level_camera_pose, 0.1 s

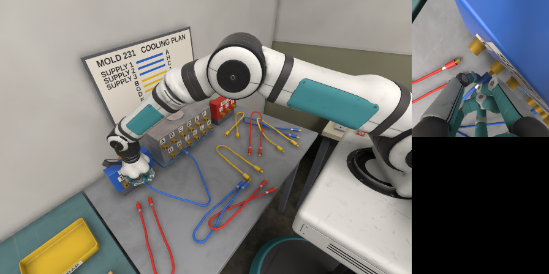R -308 596 479, -9 99 11, 78 0 62, 14, tips 0 -11 147, -13 4 120, 10 14 150, -7 14 147, 20 7 92. Base. Camera 678, -6 63 77, 100 9 0
R423649370491599511578500562014t500500500i500500500m500500500r500500500l500500500 B500500500

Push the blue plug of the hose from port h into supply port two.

R422649371491599511578500562000t500520487i498501497m489484490r507485491l500500502
